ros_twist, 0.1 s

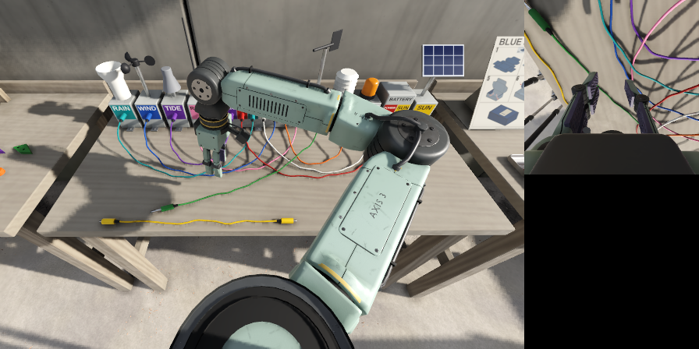R 669 121 87, 4 9 -100, 95 -30 1, 44. Base. Head 0 50. Camera 233 0 564, 64 0 -77, 0 -100 0

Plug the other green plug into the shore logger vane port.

twist: {linear: {x: -0.125, y: 0.168, z: -0.021}, angular: {x: -0.03, y: 0.06, z: 0.66}}
gripper: {position: 0.044}
cmd_vel: {linear: {x: 0.000, y: 0.000}, angular: {z: 0.00}}
head: {pan: 0.00, tilt: 0.00}
